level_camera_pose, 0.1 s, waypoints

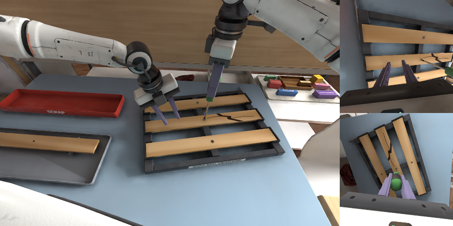R 138 304 371, 1 100 0, -38 0 -93, 29. L 4 425 352, 31 95 5, 90 -31 30, 39. Base. Head 16 48. Camera 498, 0 75 66, 100 0 0
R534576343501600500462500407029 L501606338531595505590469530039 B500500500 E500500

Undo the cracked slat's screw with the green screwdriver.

R534578343501600500489500401000 L501606338531595505590469531039 B499500500 E497499
